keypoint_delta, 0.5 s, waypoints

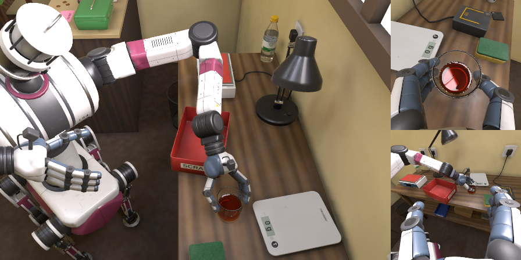R -249 574 423, 87 36 34, 36 1 -93, 126, tips 0 -75 145, 23 74 147, 0 74 147, -23 74 147. L 101 813 436, 28 65 -71, -93 0 -36, 69, tips 0 44 145, 23 -39 146, 0 -43 147, -23 -41 146. Camera 881, 0 75 66, 100 0 0

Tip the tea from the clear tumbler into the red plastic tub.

R500500500 L498455510515500504488500494t500471494i500517497m500518498r500518498
